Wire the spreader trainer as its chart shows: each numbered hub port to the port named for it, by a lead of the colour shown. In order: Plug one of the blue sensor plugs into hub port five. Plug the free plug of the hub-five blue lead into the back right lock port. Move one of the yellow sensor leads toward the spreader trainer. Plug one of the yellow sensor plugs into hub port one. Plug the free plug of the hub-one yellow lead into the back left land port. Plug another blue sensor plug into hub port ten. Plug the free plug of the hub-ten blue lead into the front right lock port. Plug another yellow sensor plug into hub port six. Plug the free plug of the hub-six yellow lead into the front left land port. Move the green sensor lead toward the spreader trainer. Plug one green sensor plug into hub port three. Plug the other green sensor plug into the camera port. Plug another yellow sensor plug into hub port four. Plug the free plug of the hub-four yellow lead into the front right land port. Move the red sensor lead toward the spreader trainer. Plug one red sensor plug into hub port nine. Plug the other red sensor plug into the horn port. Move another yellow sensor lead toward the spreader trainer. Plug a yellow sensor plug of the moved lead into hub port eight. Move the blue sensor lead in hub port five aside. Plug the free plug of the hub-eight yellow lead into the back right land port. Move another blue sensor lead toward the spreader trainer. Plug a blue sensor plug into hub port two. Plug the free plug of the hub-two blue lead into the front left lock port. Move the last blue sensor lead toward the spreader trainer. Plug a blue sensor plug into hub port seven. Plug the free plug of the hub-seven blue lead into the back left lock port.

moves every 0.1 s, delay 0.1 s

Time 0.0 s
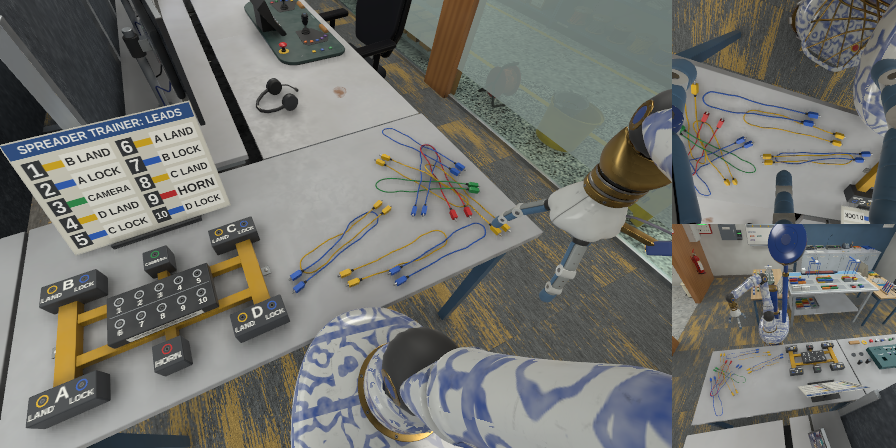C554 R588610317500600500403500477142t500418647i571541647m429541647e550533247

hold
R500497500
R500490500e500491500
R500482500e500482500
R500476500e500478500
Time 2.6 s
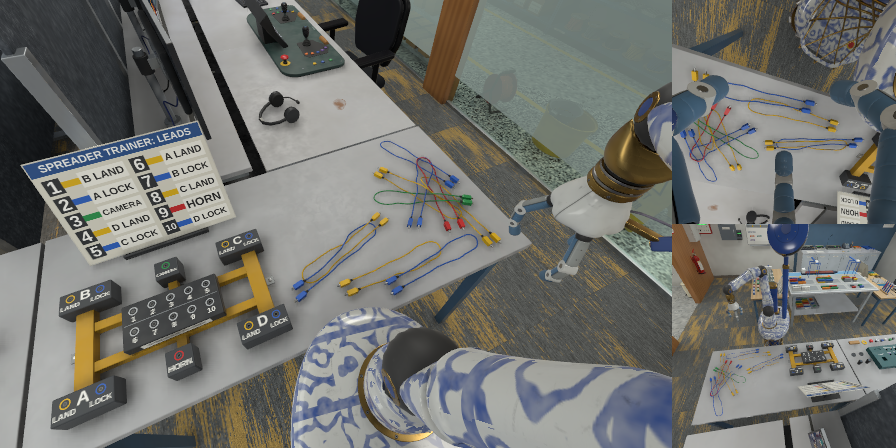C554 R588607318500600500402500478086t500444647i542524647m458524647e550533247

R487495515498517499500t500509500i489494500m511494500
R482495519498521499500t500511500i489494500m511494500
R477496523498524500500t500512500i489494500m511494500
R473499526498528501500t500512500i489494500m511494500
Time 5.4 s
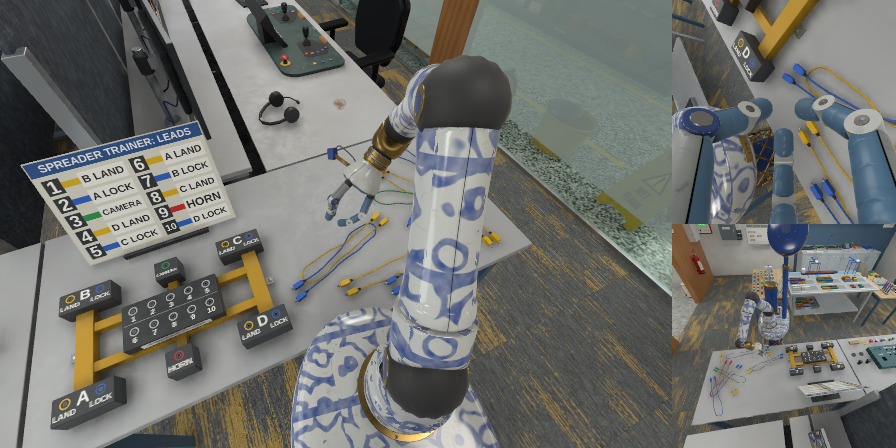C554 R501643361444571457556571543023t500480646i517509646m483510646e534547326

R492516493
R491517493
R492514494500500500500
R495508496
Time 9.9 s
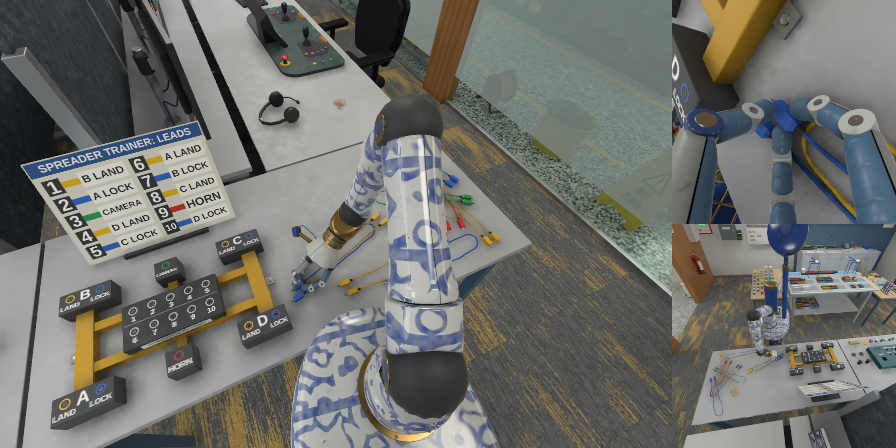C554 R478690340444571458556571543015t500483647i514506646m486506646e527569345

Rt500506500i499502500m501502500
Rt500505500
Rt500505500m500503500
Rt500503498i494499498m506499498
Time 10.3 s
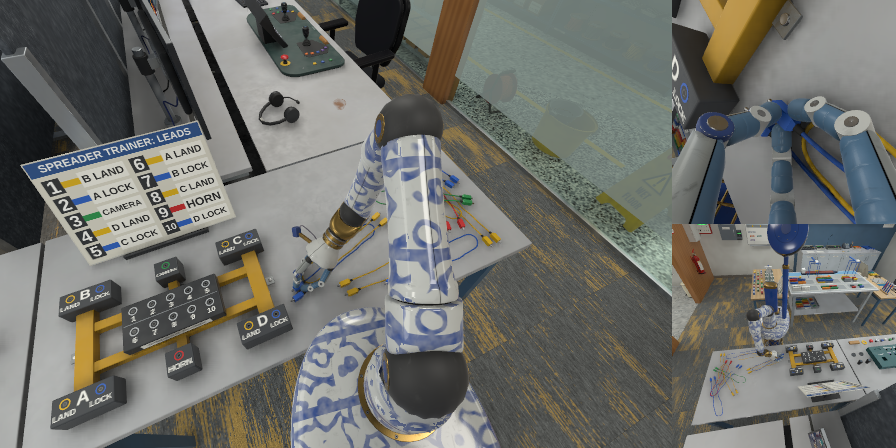C554 R478690340443571458556571543010t500489647i513505646m487505646e527569345

Rt500507496i488495495m511496495
R500500500
R500493500t500507496m511496495
R500485500t500507496i488495494m512495494
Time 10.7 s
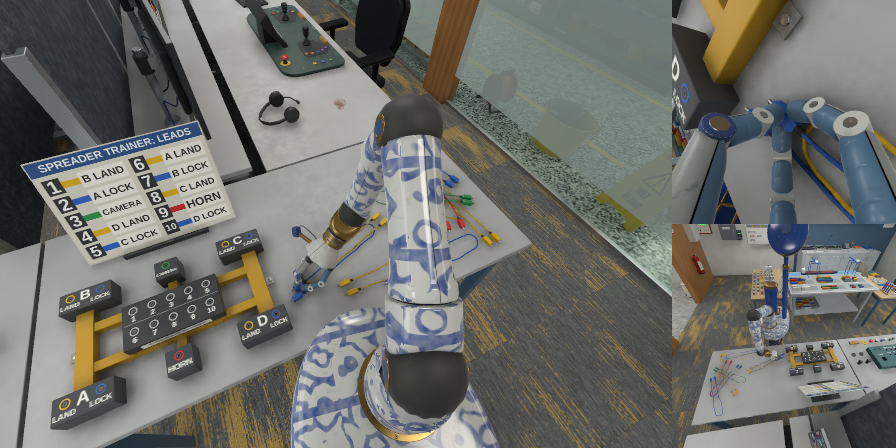C554 R478690340443571458556571543007t500492646i512505646m487505646e527569345

R500480499t500506497i487494493m513495494
R500480500t500506497i486494492m514494493
R500481500t500507496i485493491m515493492
R500483500t500508496i484493491m516493491
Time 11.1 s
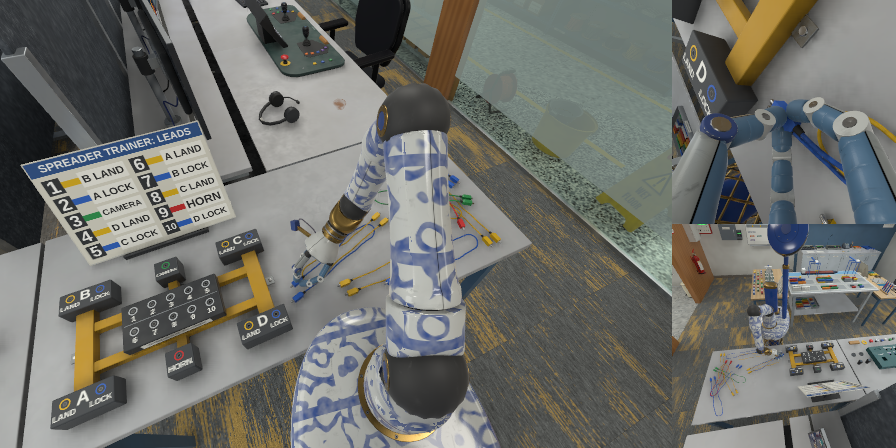C554 R477682340443571458557570543005t500494644i512504646m488505646e527563341

R500489500
hold
Rt500507496
Ri484493491m517493491
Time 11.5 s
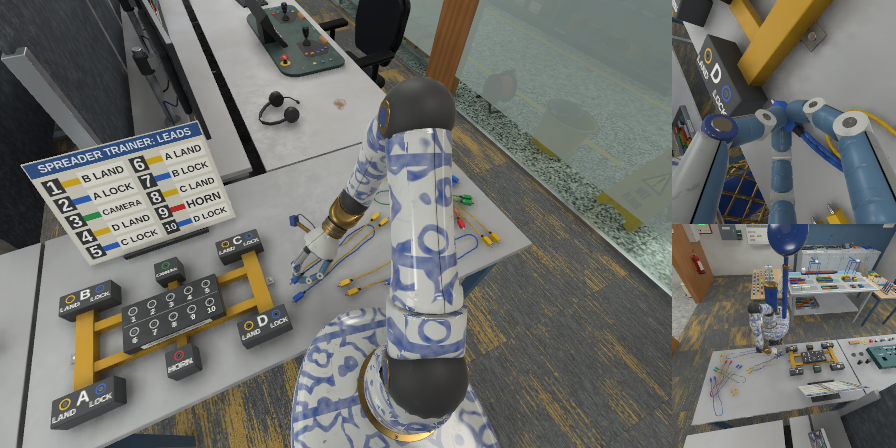C554 R477678340443571458556571543005t500494644i511504646m488505646e527559338

R501499500500499500500
R504493504503498501500
R507485508507496503500
R512477512510494505500
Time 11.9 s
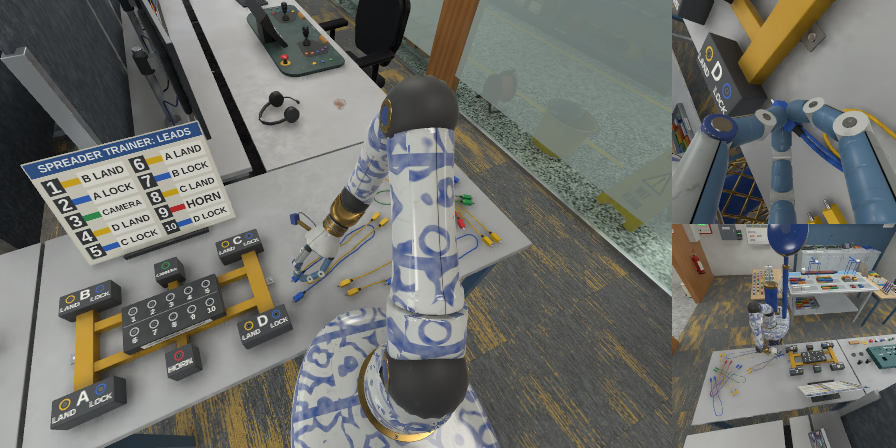C554 R479676341444571459555570546005t500494644i511504646m488504646e527558337

R515471515513493506500
R516467517514492506500
R516467517515491506500
R517467517515491505500
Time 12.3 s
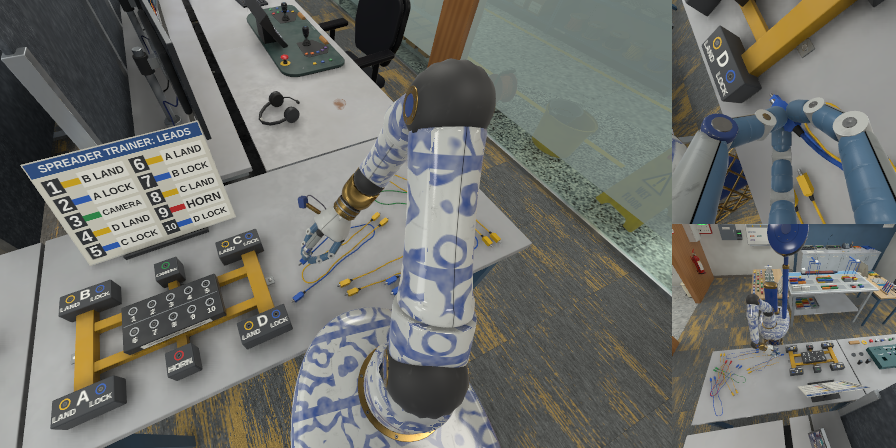C554 R485663348442574467543563565005t500494644i511504646m488504646e532549329

R517467518515491505500
R517467518515491505500
R516467518515491505500
R516467517515491504500
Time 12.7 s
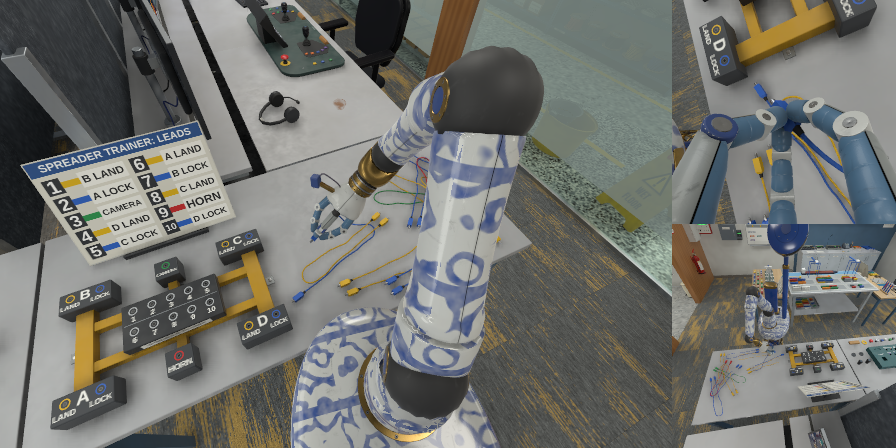C554 R492649356440576476529548583005t500494644i511504646m488504646e536541318

R516467516515491504500
R515466515515490504500
R514465515515490504500
R513465515515491503500
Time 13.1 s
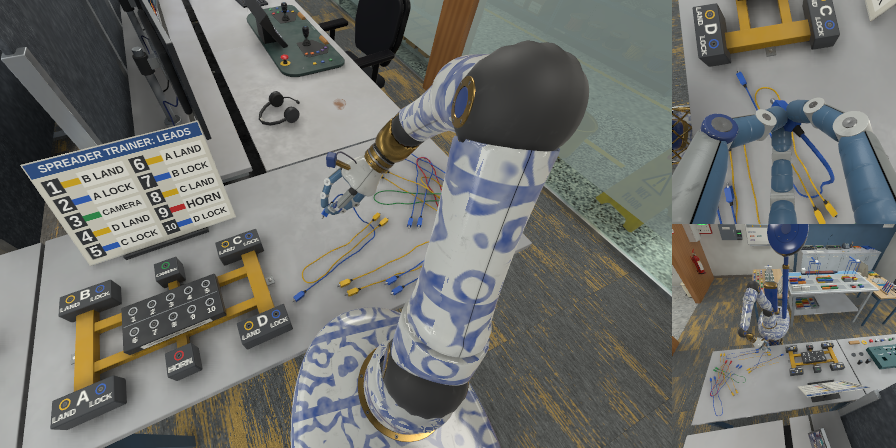C554 R499634363438577485514529595005t500494644i511505646m488504646e538536309

R513465514515491503500
R513465512515491502500
R512464512516491502500
R511463512516491502500
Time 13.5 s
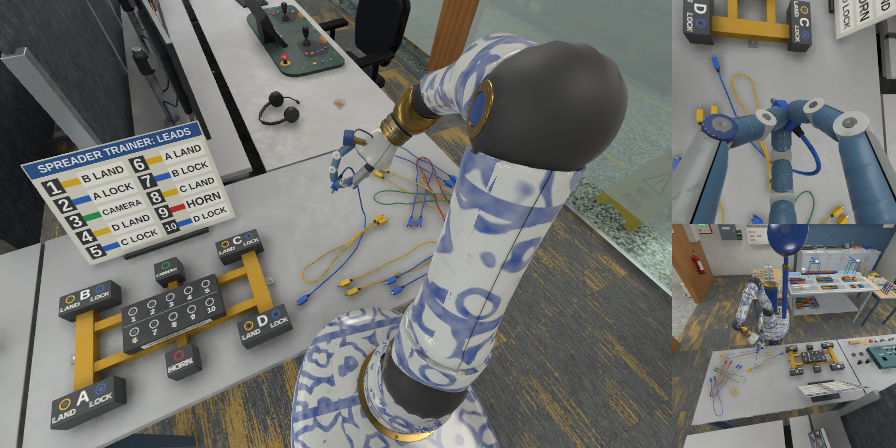C554 R505619369437578495500507600005t500494644i511505646m488504646e538533301

R510462511515490502500m518494490
R510463510515491501500
R509463509516491501500
R508462508516491501500
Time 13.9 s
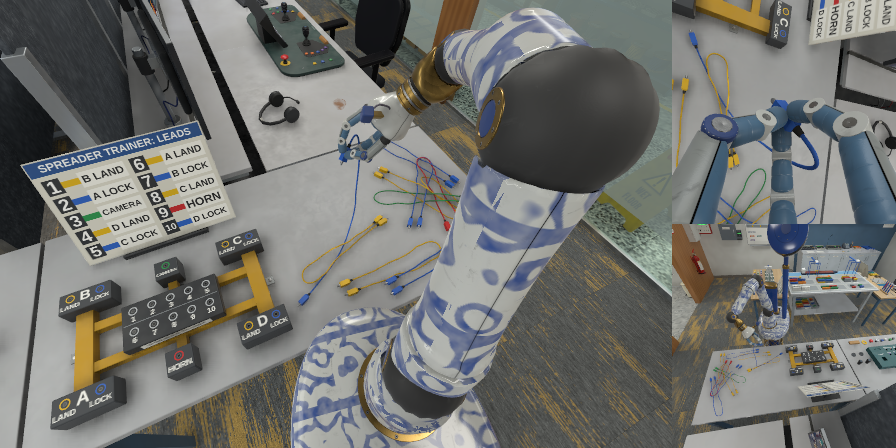C554 R509603374436577504486483598005t500495644i511505646m488504646e538531295

R507461507516491500500
R506461507516491500500
R506460506516491500500
R506460506516491499500
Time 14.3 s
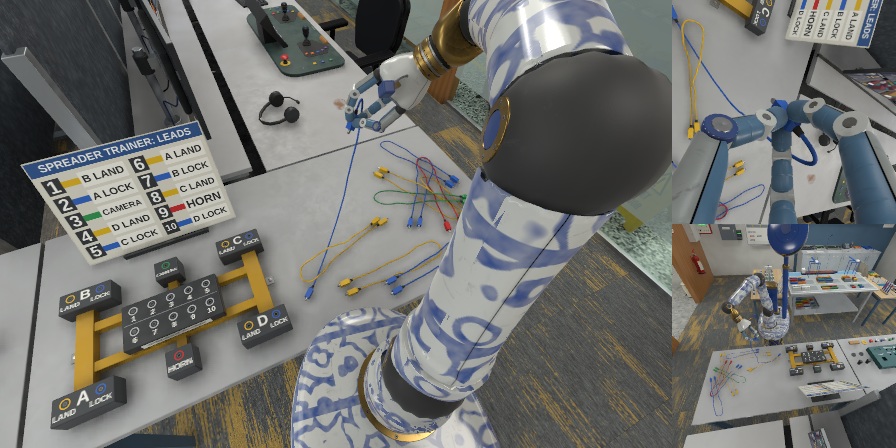C554 R512586377435575514473460588005t500495644i511505646m488504646e537529290

R506461506516491499500
R506460506516492499500
R506460506516492499500
R506460505516492498500
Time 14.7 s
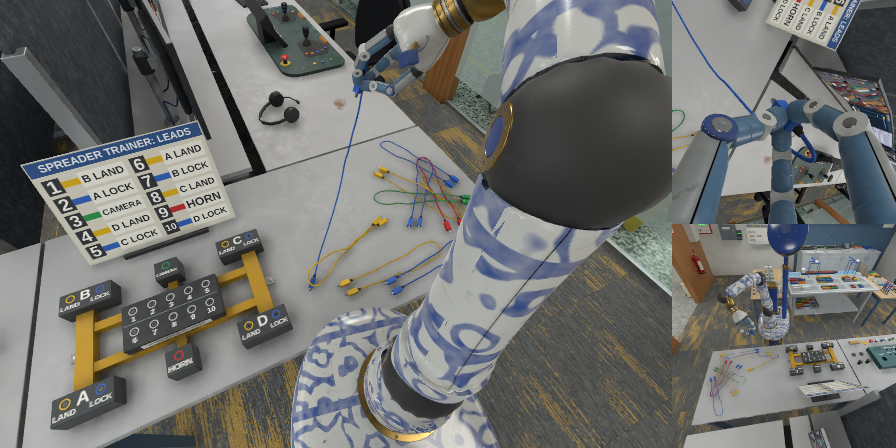C554 R515568380434572523461442572005t500495644i511505646m488504646e536529288

R506461506516492498500
R505460506516492498500
R505460506516492498500
R505463505515493497500
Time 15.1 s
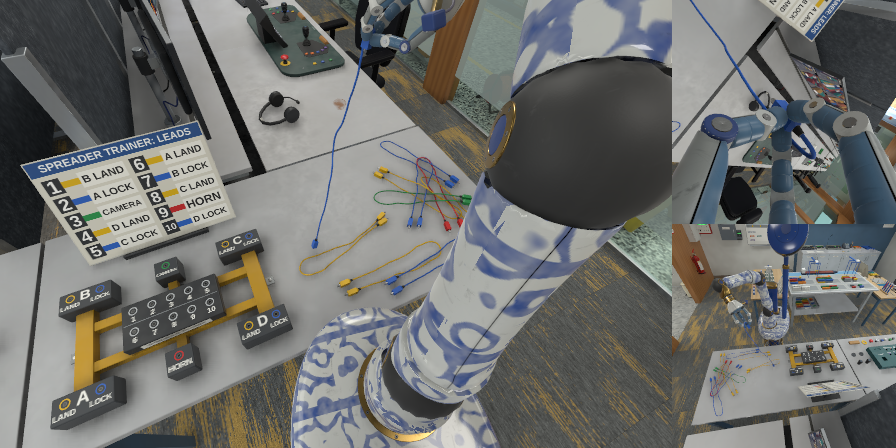C554 R517551383434568531451429551005t500495644i511505646m488504646e537529288

R505469505513494498500
R504477504510495499500
R502484503507497499500i485492491m519495490
R501491501504499499500
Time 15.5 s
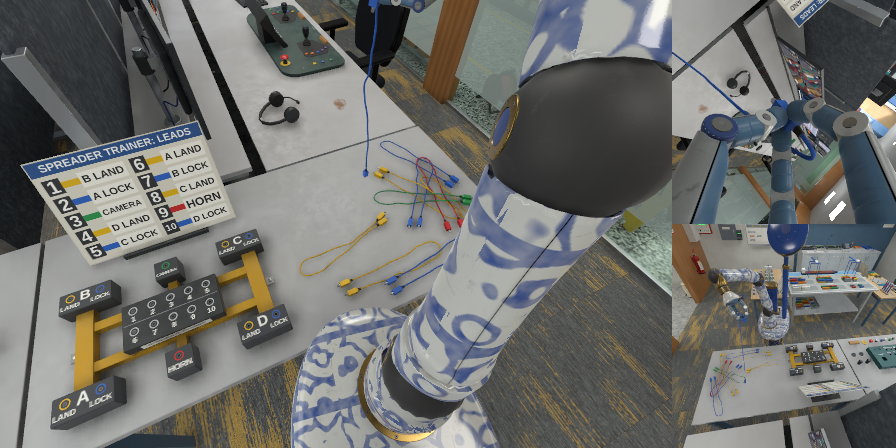C554 R519538385433565537445424534005t500495644i511505646m488504646e538530290

R500497500
hold
R500500500500500501500
hold
